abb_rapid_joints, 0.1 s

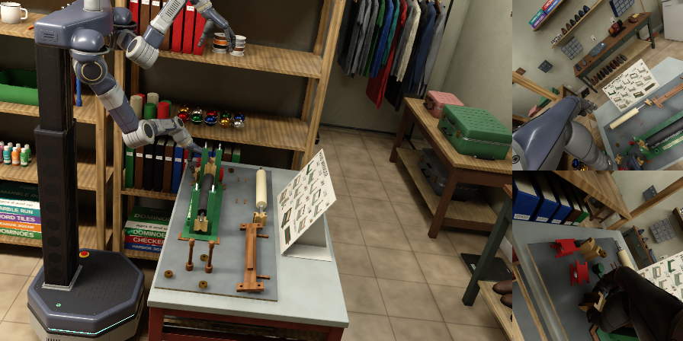R joints -23 36 -61 52 -9 -60 56, 456 130 44, 11 -23 -97, 90 43 0, 26, tips 16 25 124, 21 66 126, 4 66 125, -13 65 122, -28 65 109. L joints -60 98 34 80 -74 -111 -14, 482 17 636, 0 0 -100, -100 0 0, 96, tips 15 12 123, 21 -106 124, 4 -106 125, -13 -107 122, -28 -104 102. Torso joints 748. Base. Camera 579 -1859 1114, 6 89 -46, 99 1 14
T_ROB_R: MoveAbsJ [-23.3,35.5,-61.4,51.6,-8.9,-60.0,55.9], vmax, fine, tool0;
T_ROB_R: g_MoveTo 26.5;
T_ROB_R: Set_thumb [15.5,24.8,124.2];
T_ROB_R: Set_index [21.2,66.2,125.7];
T_ROB_R: Set_middle [4.4,66.4,125.3];
T_ROB_R: Set_ring [-13.0,64.8,122.5];
T_ROB_R: Set_little [-27.8,64.9,109.1];
T_ROB_L: MoveAbsJ [-59.5,98.1,34.0,79.7,-74.0,-111.1,-14.1], vmax, fine, tool0;
T_ROB_L: g_MoveTo 96.0;
T_ROB_L: Set_thumb [15.1,12.0,123.1];
T_ROB_L: Set_index [21.1,-105.7,124.2];
T_ROB_L: Set_middle [4.0,-106.2,125.3];
T_ROB_L: Set_ring [-12.5,-106.9,121.5];
T_ROB_L: Set_little [-28.1,-104.4,102.2];
Set_torso [747.6];
Set_base [0.0,0.0,0.0];

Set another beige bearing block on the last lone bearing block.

T_ROB_R: MoveAbsJ [-22.9,35.5,-61.3,53.0,-8.8,-61.1,55.2], vmax, fine, tool0;
T_ROB_R: g_MoveTo 10.3;
T_ROB_R: Set_thumb [16.4,44.8,118.2];
T_ROB_R: Set_index [20.1,55.2,122.1];
T_ROB_R: Set_middle [4.4,60.9,123.3];
T_ROB_R: Set_ring [-12.0,61.0,121.4];
T_ROB_R: Set_little [-27.8,63.3,109.1];
